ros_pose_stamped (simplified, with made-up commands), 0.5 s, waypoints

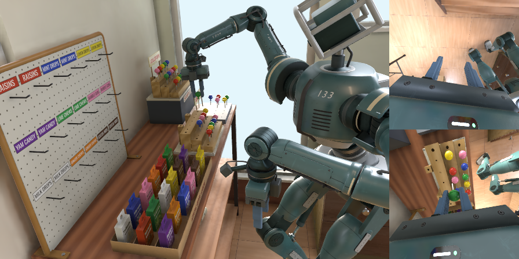R 331 -457 222, -5 2 -100, -82 57 6, 24. L 436 217 124, 0 0 -100, -72 -69 0, 53. Base. Camera 775 756 686, -29 -85 -44, -93 36 -9
right_pose: {position: {x: 0.3306, y: -0.4569, z: 0.2221}, orientation: {x: 0.464, y: -0.885, z: -0.022, w: 0.018}}
right_gripper: {position: 0.0243}
left_pose: {position: {x: 0.4357, y: 0.2169, z: 0.1245}, orientation: {x: -0.919, y: 0.393, z: 0.002, w: 0.000}}
left_gripper: {position: 0.0528}
base: {forward: 0.0000, left: 0.0000, turn_left: 0.000}

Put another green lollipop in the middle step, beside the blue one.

right_pose: {position: {x: 0.3727, y: -0.3820, z: 0.1701}, orientation: {x: 0.460, y: -0.887, z: -0.033, w: 0.017}}
right_gripper: {position: 0.0206}
left_pose: {position: {x: 0.4356, y: 0.2168, z: 0.1241}, orientation: {x: -0.919, y: 0.393, z: 0.002, w: 0.000}}
base: {forward: 0.0000, left: -0.0001, turn_left: 0.000}
